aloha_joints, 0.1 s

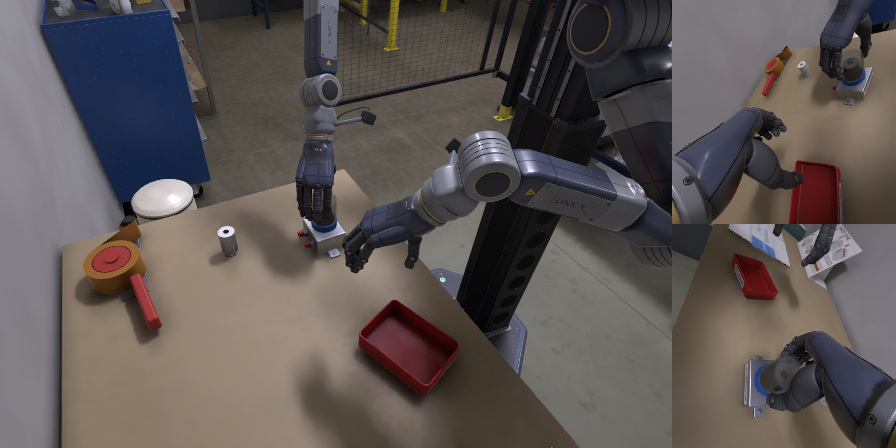R joints 14 96 -144 91 -30 -2 130, 437 -15 884, -1 0 -100, 38 92 -1, 61, tips 15 9 125, 21 85 126, 4 85 125, -12 85 122, -27 87 110. L joints 89 44 -92 116 52 -70 -9, 417 237 967, 0 0 -100, -87 50 0, 69, tips 15 -5 125, 21 -89 126, 4 -89 125, -12 -90 122, -27 -88 110. Torso joints 669. Base. Camera 648 656 1471, -25 -70 -67, -94 33 1
[1.557, 0.771, -1.610, 2.019, 0.914, -1.217, -0.160, 0.72, 0.015, -0.005, 0.125, 0.021, -0.089, 0.126, 0.004, -0.089, 0.125, -0.012, -0.090, 0.122, -0.027, -0.088, 0.110, 0.250, 1.675, -2.521, 1.594, -0.527, -0.028, 2.277, 0.63, 0.015, 0.009, 0.125, 0.021, 0.085, 0.126, 0.004, 0.085, 0.125, -0.012, 0.085, 0.122, -0.027, 0.087, 0.110, 0.669, 0.000, 0.000, 0.000]

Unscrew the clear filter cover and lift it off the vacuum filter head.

[1.556, 0.773, -1.607, 2.022, 0.916, -1.220, -0.158, 0.72, 0.015, -0.005, 0.125, 0.021, -0.089, 0.126, 0.004, -0.089, 0.125, -0.012, -0.090, 0.122, -0.027, -0.092, 0.108, 0.217, 1.698, -2.555, 1.633, -0.257, -0.127, 2.128, 0.63, 0.015, 0.009, 0.125, 0.021, 0.085, 0.126, 0.004, 0.085, 0.125, -0.012, 0.085, 0.122, -0.027, 0.086, 0.110, 0.668, 0.000, 0.000, 0.000]
